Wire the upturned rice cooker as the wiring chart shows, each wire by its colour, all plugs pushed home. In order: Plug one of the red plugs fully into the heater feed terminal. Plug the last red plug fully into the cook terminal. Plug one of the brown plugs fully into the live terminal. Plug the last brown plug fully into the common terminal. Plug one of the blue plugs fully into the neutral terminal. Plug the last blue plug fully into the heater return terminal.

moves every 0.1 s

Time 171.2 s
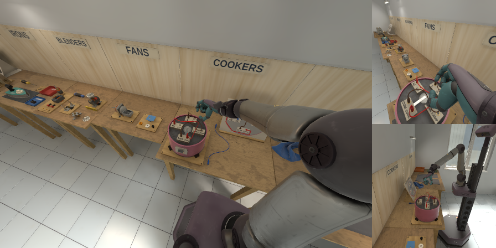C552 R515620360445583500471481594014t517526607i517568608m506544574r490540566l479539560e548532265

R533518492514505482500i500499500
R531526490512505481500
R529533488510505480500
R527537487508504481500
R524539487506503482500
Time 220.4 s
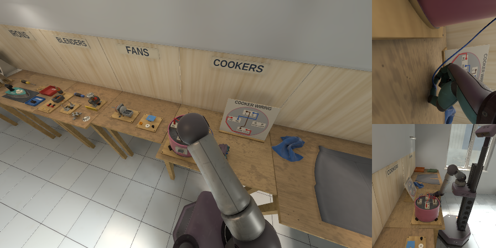C552 R567698343566574508494494600002t517533607i519557609m506544574r490541566l479539560e505578306

R501502498t500502498i500497497l500501499
Rt502507495i502493494m500500497r500500498l500501498
Rt502512493i503488492r500500497l501500497
Ri503487492m500500497l501500497
Rt502513493i503486492m500500497r500500497
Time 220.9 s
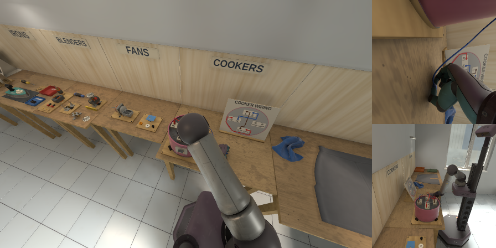C552 R567698343566575508494494600001t517534606i518557608m506544571r490540563l479539557e505578307

Rm500500497r500500497l500500497
R500498499500500501500m500500497
R499492499500499503500m500500497r500500497l500500498e512486499
R497483500499499506500t502513493m500500497l500501498e525471496
R494472502499500508500t501509495i502490494m500500497r499501497l500501498e535456489
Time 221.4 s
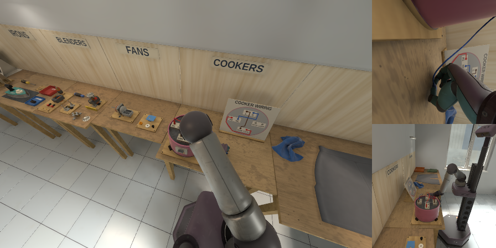C551 R569695343564576508495495600001t517534606i519556608m506544567r491540559l479539554e510572307

R489463504499500511500t501505497i502493496m500500497l500501498e544443480
R485454506499500513500m500500497r500501498
R481448507499499515500m500501498r500501498l500501499
R477444509499499516500l500501499
R474443509499499516500e521450441
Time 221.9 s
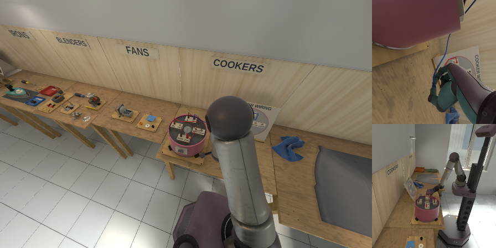C552 R559679346549587507494495600001t518534606i520556608m506545563r490542556l478541551e525550293

R472443510499500516500e514458440
R469445511499500517500e508467442
R468446512499500518500e501475447
R466449513499499518500e490484453
R464450514499499519500e480491459
